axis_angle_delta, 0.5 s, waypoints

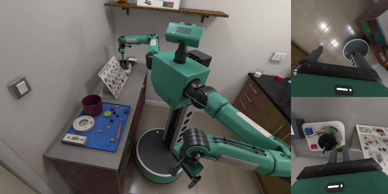R 48 -880 206, -1 1 -100, 42 91 0, 17. L 389 448 314, 0 0 -100, 0 -100 0, 110. Base. Camera 675 564 900, -44 -64 -63, -85 52 7

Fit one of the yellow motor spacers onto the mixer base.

right position: 0.0 -0.1 -1.1; rotation: -0.51 0.47 0.71 0.8; gripper: 0.0
left position: 0.0 0.0 0.0; rotation: -0.98 0.19 -0.02 0.1
base: 0.0 0.0 0.0
